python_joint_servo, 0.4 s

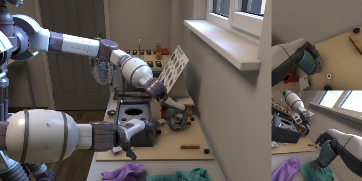R joints 76 79 -84 104 143 -22 -70, 652 -350 1037, 31 34 -89, 59 66 46, 81, tips 21 7 153, 34 109 155, 9 108 155. L joints 86 23 -97 77 40 -67 85, 843 53 898, 1 0 -100, -96 -29 -1, 37, tips 21 -28 153, 34 -85 154, 9 -86 154. Torso joints 551. Base. Camera 657 -1185 1588, -2 93 -37, 100 1 -3
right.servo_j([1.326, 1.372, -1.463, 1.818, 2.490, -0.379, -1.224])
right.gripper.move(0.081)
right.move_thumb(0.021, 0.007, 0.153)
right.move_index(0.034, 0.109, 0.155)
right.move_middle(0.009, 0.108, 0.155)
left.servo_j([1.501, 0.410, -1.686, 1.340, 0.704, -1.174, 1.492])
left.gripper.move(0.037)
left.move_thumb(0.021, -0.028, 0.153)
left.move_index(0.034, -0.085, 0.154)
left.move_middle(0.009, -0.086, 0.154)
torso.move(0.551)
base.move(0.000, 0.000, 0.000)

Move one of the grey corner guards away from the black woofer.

right.move_middle(0.009, 0.109, 0.155)
left.servo_j([1.495, 0.408, -1.686, 1.335, 0.699, -1.169, 1.492])
left.gripper.move(0.022)
left.move_thumb(0.023, -0.047, 0.148)
left.move_index(0.033, -0.075, 0.152)
left.move_middle(0.008, -0.077, 0.151)
